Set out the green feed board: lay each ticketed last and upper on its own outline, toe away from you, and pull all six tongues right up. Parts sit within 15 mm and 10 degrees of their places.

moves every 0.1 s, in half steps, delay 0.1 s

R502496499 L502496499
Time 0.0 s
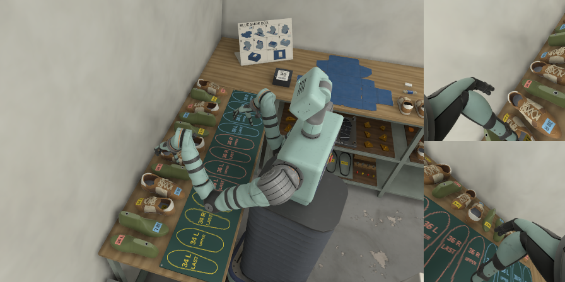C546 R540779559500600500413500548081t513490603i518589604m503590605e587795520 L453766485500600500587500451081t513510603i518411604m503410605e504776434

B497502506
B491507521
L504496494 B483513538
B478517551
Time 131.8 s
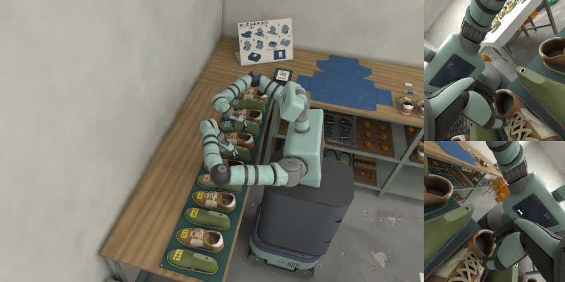C546 R538810578507600498596493473037t512515604i518564605m504564605e561766634 L522810523507600497405507530037t513486605i518436605m504436605e511770464

R534486579506500523500 L485486416506500523500
R537496589507500521500 L484496406505500521500
R537498593507500521500 L483498402505500521500
R536498591507500521500 L483498402505498521500
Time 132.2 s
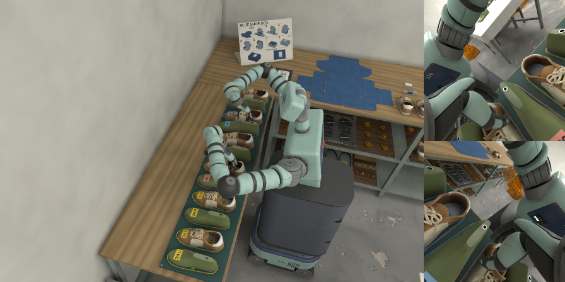C546 R545806598485599504595515473037t512515604i518564605m504565605e577761647 L517806503485599505406485529037t513486605i518436605m504436605e518764444

R538498590507500521500 L485500403505498521500
R537500589507500519500 L484500406505500520500
R535500581506500517500 L485498414504500518500
R528498567505500515500 L486500431503500516500
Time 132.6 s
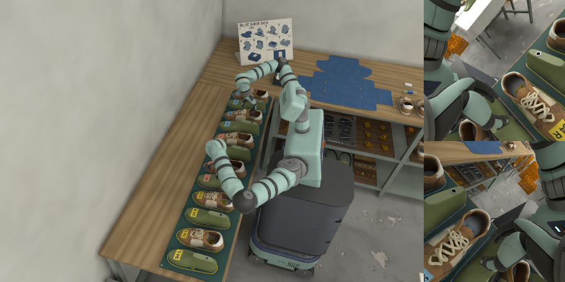C546 R552806617470595508591531474037t512515604i518564605m504565605e600758657 L513806483470595510409468527037t513486605i518436605m504436605e532760424

R520498550504500511500 L490500448501500510500
R512500530504502505500 L495498468500500506500
R505500513
hold
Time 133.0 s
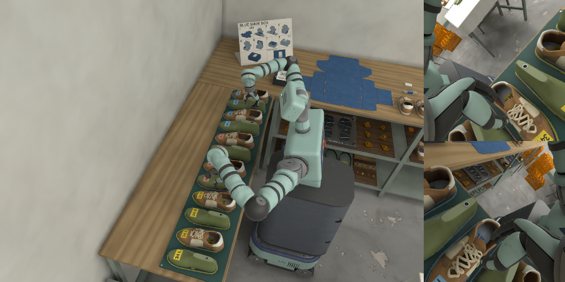C546 R555806627463592511589539474037t512515604i518564605m504565605e613757659 L510806473463592511412461526037t513486605i518436605m504436605e543758416

L502498499
hold
hold
hold
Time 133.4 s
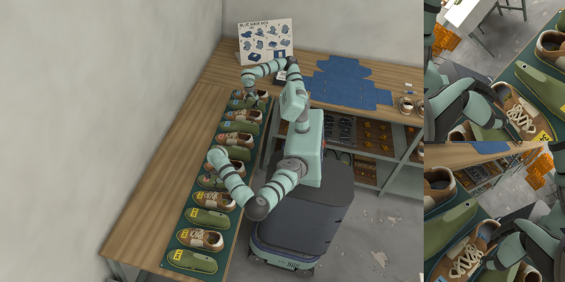C546 R555806627463592511589538474037t512515604i518564605m504565605e613757659 L510806473463592511412461526037t513486605i518436605m504436605e543758415

R501496497
hold
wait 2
Rt500501500 L502498499t500499500m500501500
R504502501501500502500t501511499i500494499m500497499 L502502499501500502500t501489498i500506499m500503499
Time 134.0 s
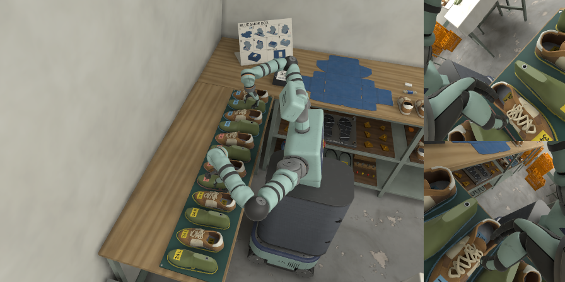C546 R555806627463592511589538474037t512515604i518564605m504565605e613757659 L510806473463592511412461526037t513486605i518436605m504436605e543758415

R510516499502500512500t500502500i500498500m500498500 L507520495504500511500t500497500i500502500m500502500
R516530498506500523500t501507499i500495499m500497499 L513536493506500523500t500493499i500504500m500502500
R518542498507500525500t502519494i500487497m500492498 L513546493507502525500t501482495i500512497m500507499
R515550499506500523500t500501500i500499500m500499500 L509552497508502523500t500498500i500501500m499500500
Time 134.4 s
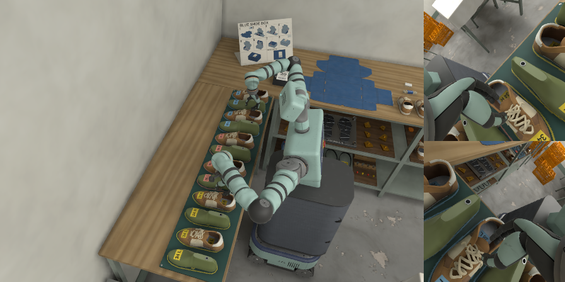C546 R557811627453587514584549476026t513522603i517559604m504562604e618757659 L511812473453587514417451525027t513479604i518441605m504438605e547758413

R504550501507500525500t499493502i500504501m500501501 L504552499509500525500t500507502i500496501m500500501
R496542501507500527500 L496542501509500525500m500498501
R484530503505500521500 L485530505507500519500
R475520507 L477522508503500509500t500502500
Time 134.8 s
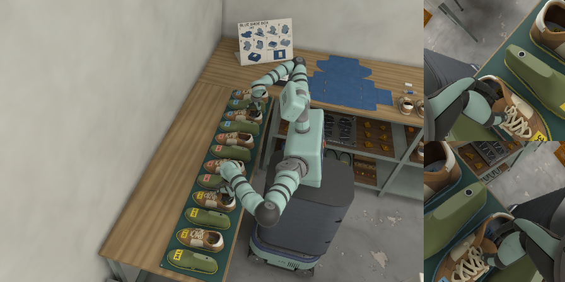C546 R556822627438576518573565478028t513520604i518560605m504561605e625758659 L510823473438576519427436522028t513481605i518440605m504439605e552758410

R477510506497500491500 L481512507497500492500
R486502503493500475500 L491502503491500475500
R494498500491500469500 L494498502491500467500
R496498499491500467500 L495498504491500467500
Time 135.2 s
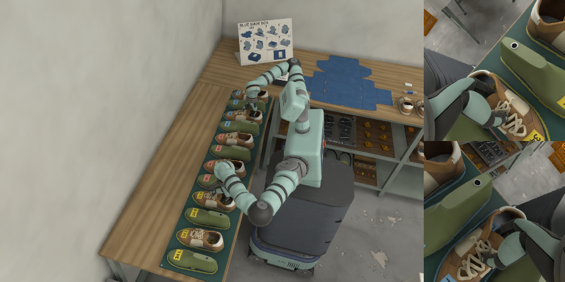C546 R552824628446582516579557477029t513518605i518560605m504561605e618760660 L507826474446583516421444524030t513482605i518439605m504439605e546761412

R496498499491500467500 L497498503491500469500
R494500500491500467500 L497498503489500468500
R494500502490500465500e446504491 L494496502488500466500
R494498502490500465500 L494496502490500465500
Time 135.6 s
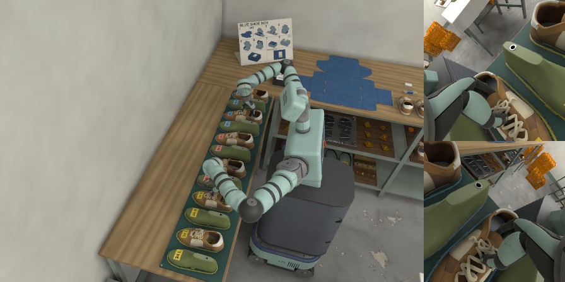C546 R552824628467594509590534473031t513517604i518561605m504561605e608763660 L507825474468594510410467527030t513483605i518439605m504439605e537765418

R494496502490500465500 L494496502491500467500t499499500
R494496502490500465500i500499500 L494496502489500468500i500501500
R494496502490498465500 L494496502488500466500
R494496502490498465500t500502500 L494496502490500465500
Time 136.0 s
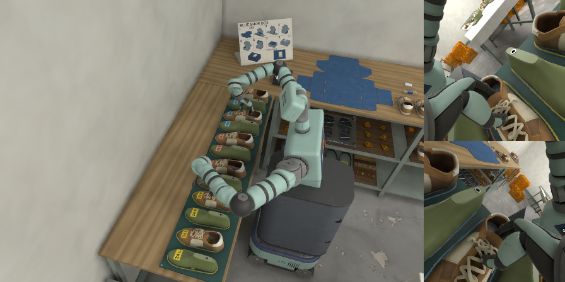C546 R551823628492600502596508472032t513517605i518562605m504561605e598763658 L506824475492600502405492529032t513483605i518438606m504439605e530766424

R494496502492500465500 L494496502490500465500i500502500
R494496502493500467500i500498500 L494496502489502468500t499498500
R496496501492500471500m500499500 L496496501491500474500m500501500
R498496501492500477500 L498496501493500479500i500502499e480484539
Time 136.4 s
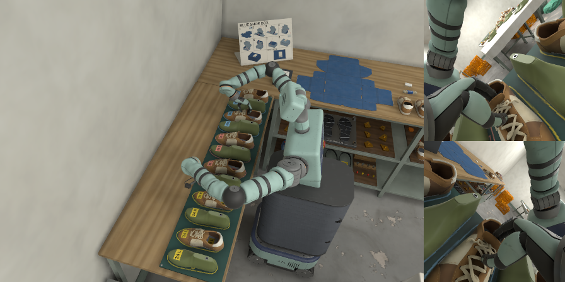C546 R550821628516599495595483472032t513518604i518562606m504562606e588763654 L505823475516599495406517529031t513482604i518439606m504438606e523766433

Ri500496500 L500498500495500487500m500502499
R502500499500500494500i500495500m500496499 Lm500503499
Ri500494499
Rm500495498
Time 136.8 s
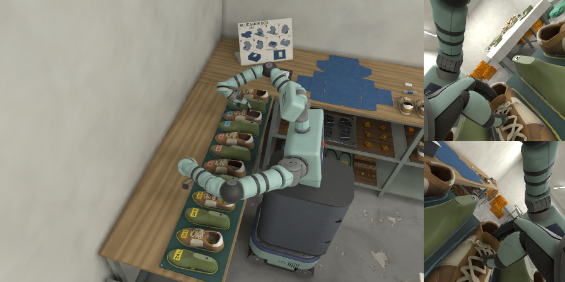C546 R550821628524597493593475472033t512517605i518563606m504563606e584762652 L505822475524597493407525528031t512483605i518439605m504439605e521764438

Rt501500500i500497499m500498498 Lt500501500i500499500m499499500
R504502499t500499500i500498499m499499498 Lt500502500i500498500m499498500
R504500499t500498500 L504498499i500498500m500498499
R508484499499500504500 L509482497502502506500t501503500i500498500m500498500
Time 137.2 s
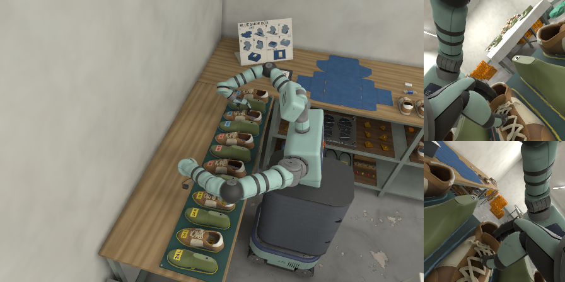C546 R550821628524597493593475472034t513516605i518563606m503563605e583762651 L505822475524597493407525528033t512483605i518438605m503438605e521764438

R514466497502500512500i500499499 L513462495505500513500
R516446497507500521500i500502500m501501501 L515442495507500521500m500499500
R516438503509500526500m501502501 L511434490507500525500
R520448527508500529500 L501442468508500529500
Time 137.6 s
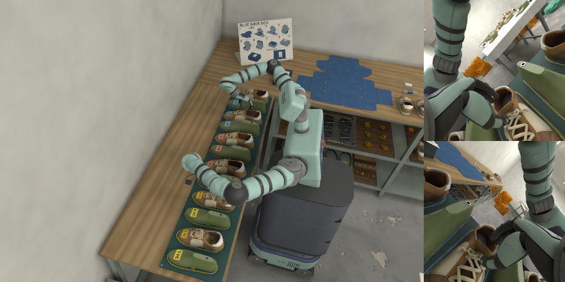C546 R552813628512599496595487472035t513515605i518562605m503563605e589759654 L507814474512599496405513529037t513485605i518436605m503436605e525760433

R525464553507500527500i500501500 L492460441508500529500
R532480574507500525500i500501500 L487478422509500525500
R537492587506500523500 L483492409507500521500
R538498590507500521500 L483498404505500521500
